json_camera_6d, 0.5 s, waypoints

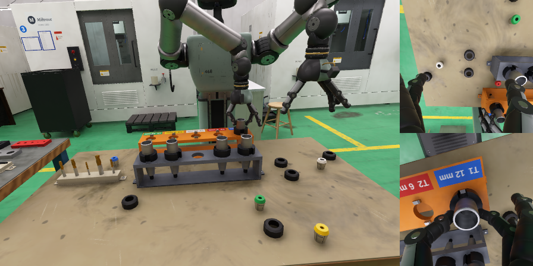R 180 -48 934, 6 93 37, 99 -2 -12, 32, tips 0 -26 144, 23 78 145, 0 24 146, -23 78 145. L 338 -77 663, 4 93 37, -100 4 1, 126, tips 0 75 145, 23 -103 129, 0 -73 147, -23 -103 129. Base. Camera 450, -5 -93 -36
{"right": {"position": [0.180, -0.048, 0.934], "rotation": [0.110, -0.371, 0.922, 0.992, -0.015, -0.124], "gripper": 0.032, "thumb": [0.000, -0.026, 0.144], "index": [0.023, 0.078, 0.145], "middle": [0.000, 0.024, 0.146], "ring": [-0.023, 0.078, 0.145]}, "left": {"position": [0.338, -0.077, 0.663], "rotation": [0.007, 0.365, -0.931, -0.999, 0.041, 0.008], "gripper": 0.126, "thumb": [0.000, 0.075, 0.145], "index": [0.023, -0.103, 0.129], "middle": [0.000, -0.073, 0.147], "ring": [-0.023, -0.103, 0.129]}, "base": [0.000, 0.000, 0.000]}

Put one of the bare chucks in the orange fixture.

{"right": {"position": [0.180, -0.047, 0.936], "rotation": [0.110, -0.371, 0.922, 0.992, -0.013, -0.123], "gripper": 0.036, "thumb": [0.000, -0.029, 0.144], "index": [0.023, 0.078, 0.145], "middle": [0.000, 0.025, 0.146], "ring": [-0.023, 0.078, 0.145]}, "left": {"position": [0.338, -0.077, 0.663], "rotation": [0.007, 0.365, -0.931, -0.999, 0.042, 0.009], "gripper": 0.096, "thumb": [0.000, 0.058, 0.145], "index": [0.023, -0.103, 0.129], "middle": [0.000, -0.054, 0.147], "ring": [-0.023, -0.103, 0.129]}, "base": [0.000, 0.000, 0.000]}
